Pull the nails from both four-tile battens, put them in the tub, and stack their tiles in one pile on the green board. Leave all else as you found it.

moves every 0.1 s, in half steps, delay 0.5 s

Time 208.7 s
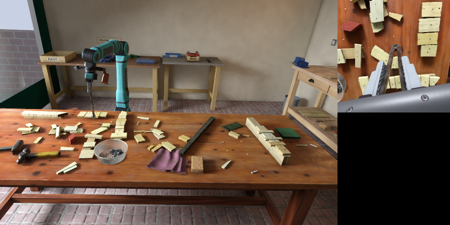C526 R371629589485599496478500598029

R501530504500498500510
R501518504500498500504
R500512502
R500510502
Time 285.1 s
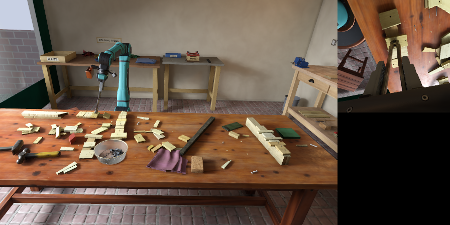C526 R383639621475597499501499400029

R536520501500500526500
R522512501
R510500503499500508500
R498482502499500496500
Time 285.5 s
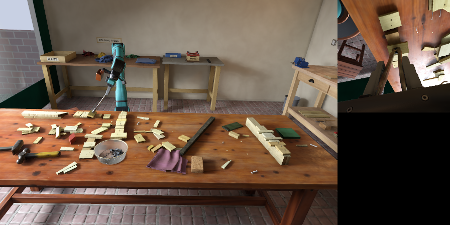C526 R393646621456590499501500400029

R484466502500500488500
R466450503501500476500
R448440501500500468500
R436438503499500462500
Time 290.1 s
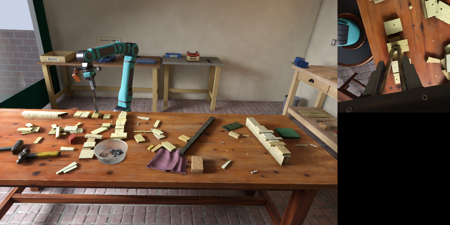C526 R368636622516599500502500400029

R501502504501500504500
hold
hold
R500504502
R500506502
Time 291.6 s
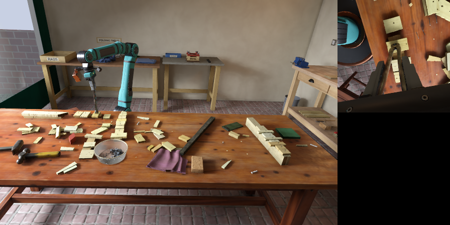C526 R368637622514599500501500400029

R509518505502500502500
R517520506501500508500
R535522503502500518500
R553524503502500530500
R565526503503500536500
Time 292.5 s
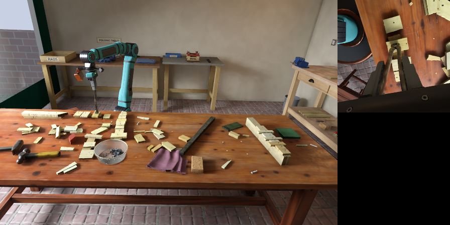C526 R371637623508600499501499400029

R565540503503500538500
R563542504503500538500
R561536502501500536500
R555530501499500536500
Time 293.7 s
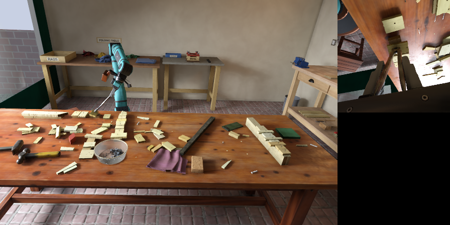C526 R399649623449586500502501400029

R437440500501502464500
R431442499499502462500
R430446501499500464500
R428452502499500464500
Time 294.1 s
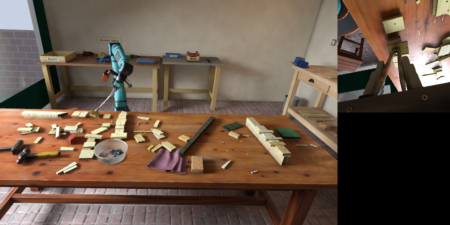C526 R399647623451587500502501400029

R426456502499500466500
R423460500499500466500
R421460501500500468500
R419464501499500466500
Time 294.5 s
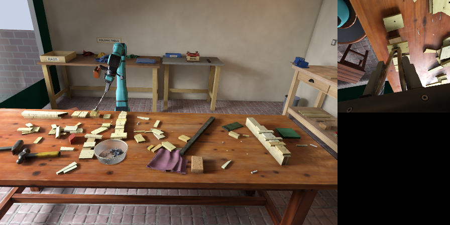C526 R390639623471596501501501400029

R419468501499500466500
R425476500500500470500
R436482501501500476500
R458488502
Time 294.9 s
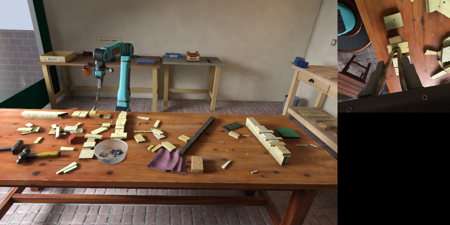C526 R377632623494600500502501400029

hold
R492494503500500498500
hold
hold
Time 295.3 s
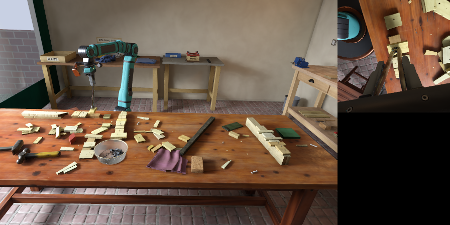C526 R365628622512599501502500400029

hold
R498500502499502496500
R496504501499502492500
R496512501498502488500
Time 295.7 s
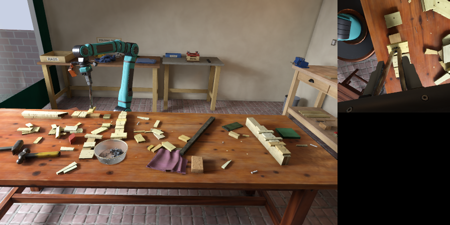C526 R362628623515599501502500400029

R494520501501500490500
R496526503
R498530502
R500528502
R500526502
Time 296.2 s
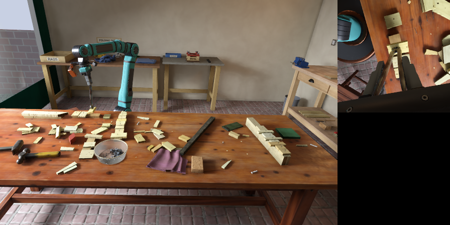C526 R362629622517598500501500400029

R501520504
R500516502
R500508502499500504500
R500504502499500508500
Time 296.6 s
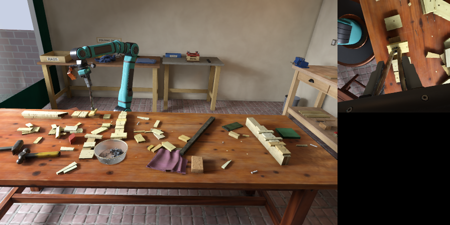C526 R361632622521598501501500400029

R498504502500500512500
R498504502500500514500
R496504503500500514500
R498506500
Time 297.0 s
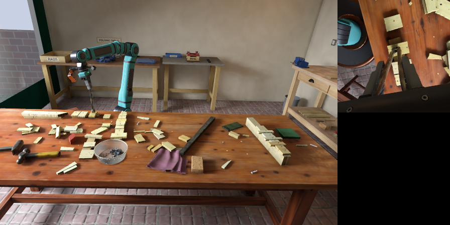C526 R361636622522598501501500400029

hold
hold
hold
R499508504
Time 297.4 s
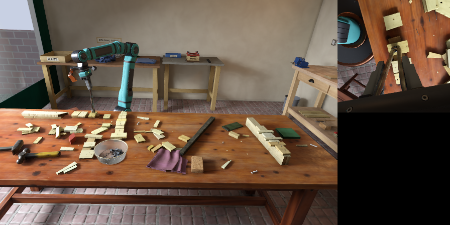C526 R362636622518598501501500400029

R499510508499500504510
R499512508499500504505
hold
hold
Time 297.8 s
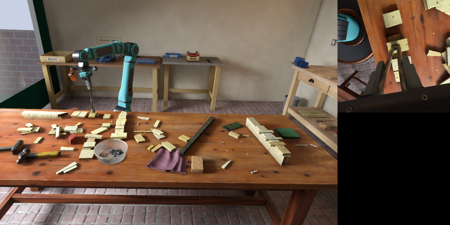C526 R362636622516599501501501400029

hold
hold
R500504502
R500506502
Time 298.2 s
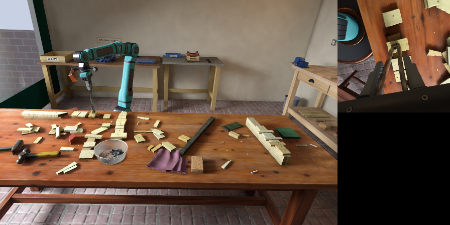C526 R361637623514599500501500400034

hold
hold
R502506502500500500466
hold
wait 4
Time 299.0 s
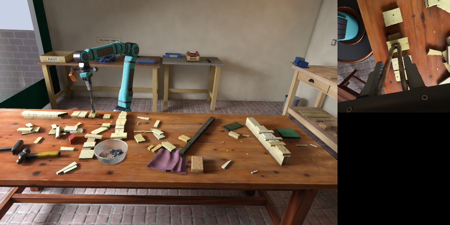C526 R361637623514599500501500400034

R508510503500500502500
R516512502501500506500
R534516501500500516500
R553518501501500526500
R565520501501500534500
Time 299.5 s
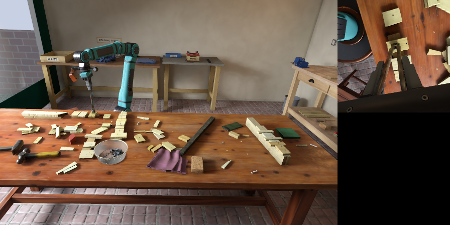C526 R361637623514599500501499400029

R571522503501500538500
R571524503501500538500
R571528503501500538500
R569530503501500536500
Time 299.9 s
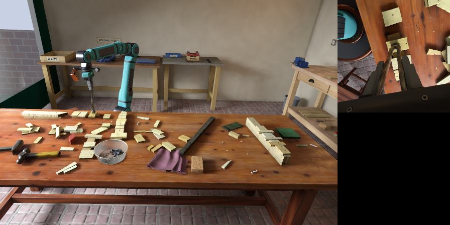C526 R364638623508600499501499400029

R567536503501500536500
R561536502501500536500
R555534501501500536500
R548528500500500530500
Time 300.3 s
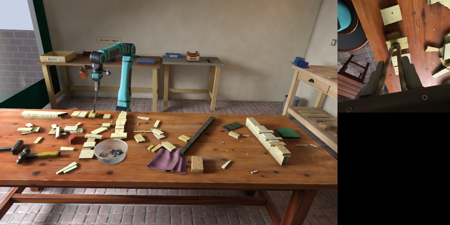C526 R375639623485599499501499400029

R540522501499500524500
R531516502498500516500
hold
R506498501
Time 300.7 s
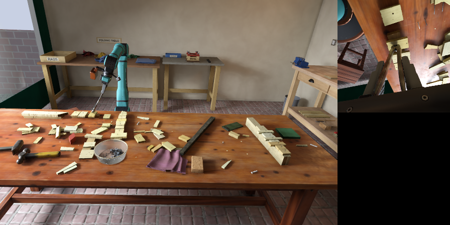C526 R386644623462593500501500400029

R494482501501500492500
R480466501500500484500
R462452501500500474500
R446446503500500468500
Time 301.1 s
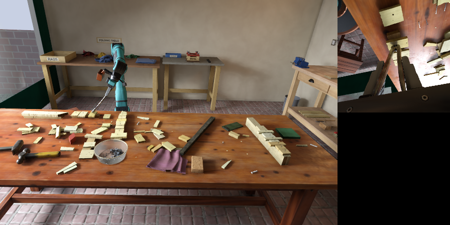C526 R391647623451587500501500400029

R436446503499500464500
R432448501499500464500
R428450502499500466500
R425454500499500466500
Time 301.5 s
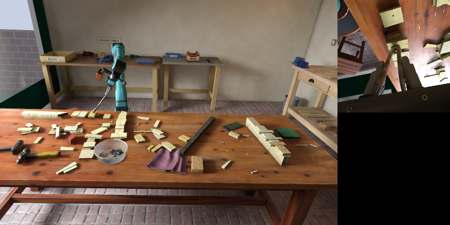C526 R390645623456590500501500400029

R423456500499500466500
R419460501499500464500
R415464501499500464500
R415470501499500466500
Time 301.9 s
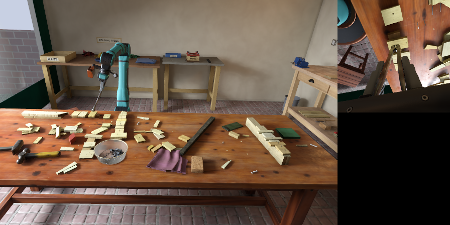C526 R380638623476597500501500400029

R423476500500500470500
R440482502501500478500
R462488503500500486500
hold
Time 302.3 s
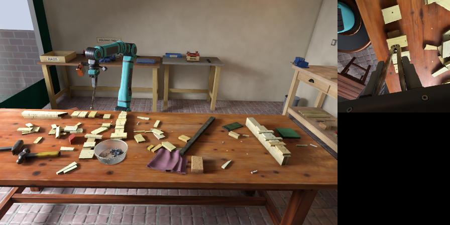C526 R369631623497600500501500400029

hold
hold
hold
R540496497
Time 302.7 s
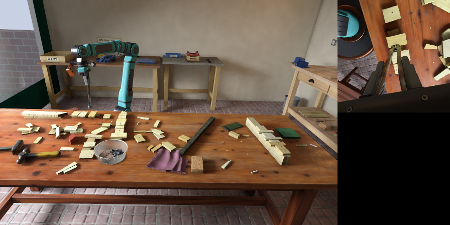C526 R357628623514599500501500400029

R582496491
R617496486
R629496485
R633496482500500498500
R633496484
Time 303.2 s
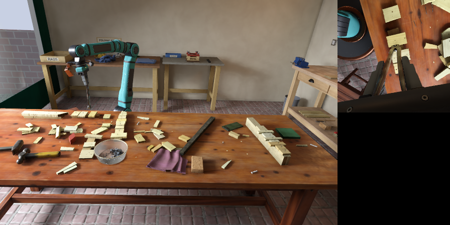C526 R356628623515599500501500400029

R631500484
R627506485500500498500
R619518486
R607532488
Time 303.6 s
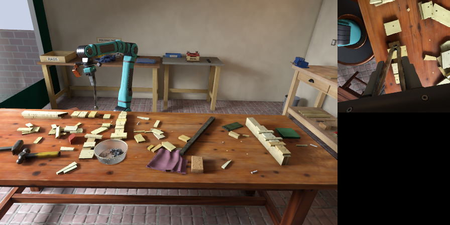C526 R375628620515599500501500400029

R582546491
R556554494
R530554498500500498500
R514550502
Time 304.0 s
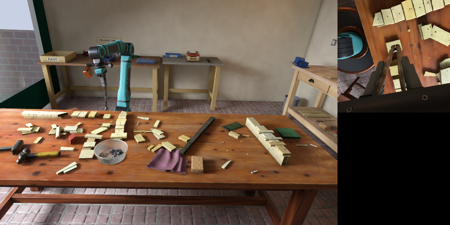C526 R392629618515599500501500400029

R504538501
R500530502500500500510
R500520502500500500504
R500514502
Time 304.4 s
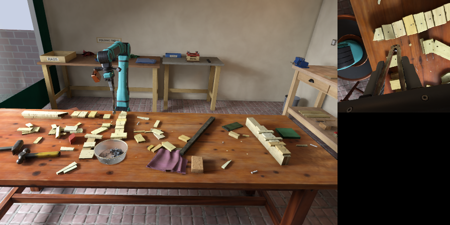C526 R405636616516599500501500400029

R500510502
R500506502
R498510502500500498500
R498514502497500494537
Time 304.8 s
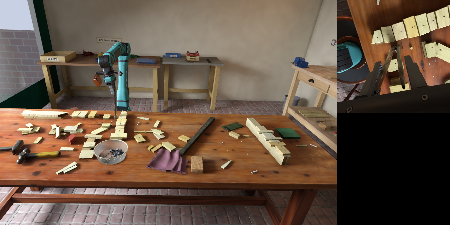C526 R406643616516599500501500400036

R497514496487500494500
R499512492473500496540
R501512494461500497540
R502512502453498498527
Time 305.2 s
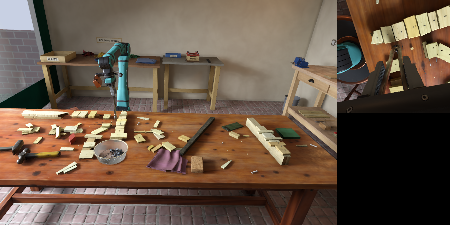C526 R406644616517599500501500400033

R502514512450498501500
R500520518452500500500
R500528516462500499500
R501534510
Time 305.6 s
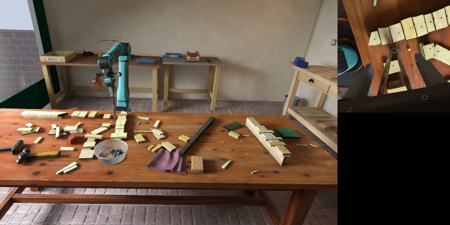C526 R406644615519598490501490401093

R502538500486500500500
hold
hold
R502536488
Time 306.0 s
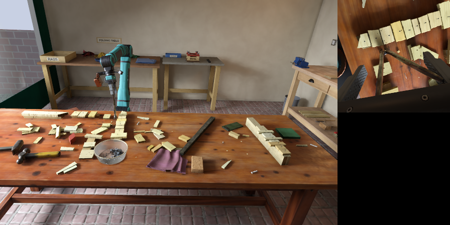C526 R406643618519593470501469405100

R502526484502500500500
R503516479510500499500
R502514471518500500500
R502512469520500499500
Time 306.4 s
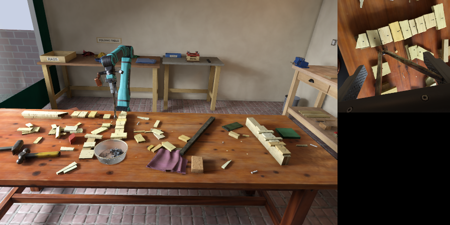C526 R405643620519591464501463407100

hold
R502512486
hold
hold
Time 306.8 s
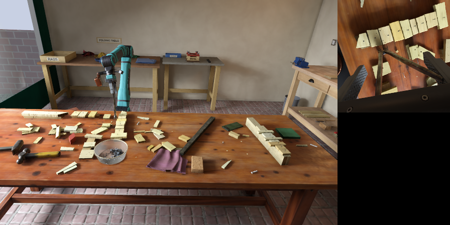C526 R405643618519593468501467406100

hold
R502508498
R504502497500500498510
hold
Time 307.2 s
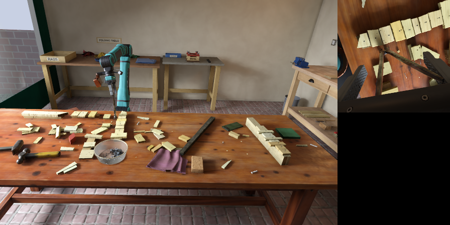C526 R405643615519595475501475403100

R504502497
R502502498498500500500
R502502500498496500500
R509504505502470500500
R516504512508442501500
R519506518515416504500
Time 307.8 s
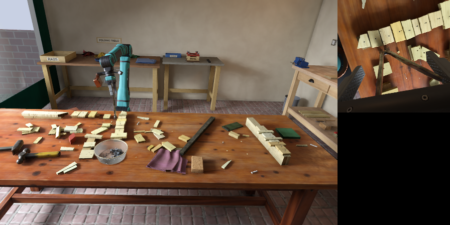C526 R406643615519595476501475403110

R515508524519406506500
R510508527521406509500
R504508528522416511500
R501506520517438510500
R500504514511462507460
